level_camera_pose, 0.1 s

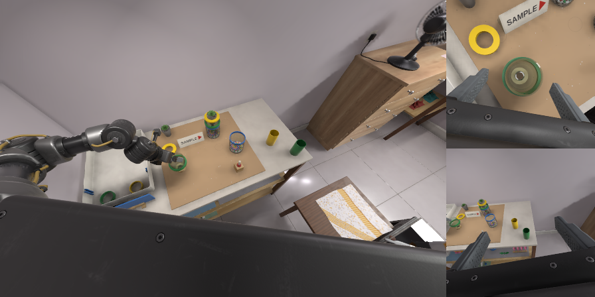R 554 201 144, -35 42 84, 89 -14 44, 110. L -253 620 355, 15 91 40, 94 0 -34, 104. Base. Head 7 57. Camera 1585, 0 84 54, 100 0 0
R638550286465542584589486544110 L437655339515591540594500466104 B500500500 E500500

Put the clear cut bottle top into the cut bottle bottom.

R639550286 L439660339
